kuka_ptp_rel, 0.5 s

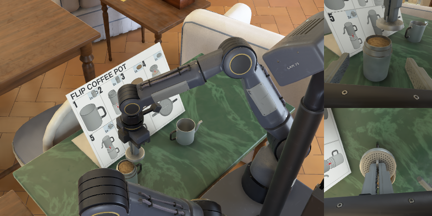R joints -45 48 4 78 -17 70 -30, 401 135 149, -1 0 -100, -100 7 1, 3. L joints 46 26 -9 132 70 73 8, 351 237 101, 60 -78 -20, -79 -61 0, 94. Torso joints 496. Camera -210 614 1121, 50 -49 -71, -70 -72 1

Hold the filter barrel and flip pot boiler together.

R: PTP_REL {A1 -0.61, A2 5.07, A3 3.96, A4 -5.50, A5 -2.59, A6 1.49, A7 -12.05}
R: GRIP(0.2)
L: PTP_REL {A1 -0.01, A2 -0.04, A3 0.01, A4 0.07, A5 0.02, A6 -0.04, A7 -0.05}
